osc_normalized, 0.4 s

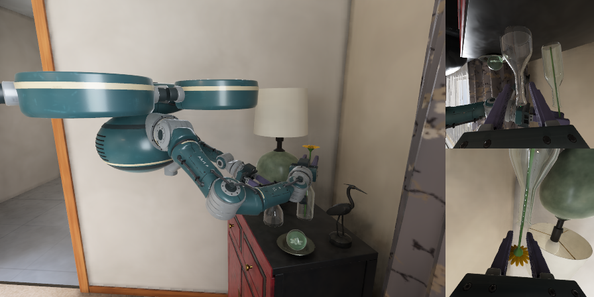R 459 -373 1071, 93 34 16, -34 94 0, 29. L 328 -315 961, 18 -92 -34, 98 20 -1, 40. Camera -306 -797 1292, 63 75 -22, 76 -64 -1

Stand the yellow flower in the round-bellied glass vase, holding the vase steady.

[0.007, 0.005, -0.001, 0.000, 0.000, 0.000, 0.38, 0.006, -0.003, 0.001, 0.000, 0.000, 0.000, 0.10]
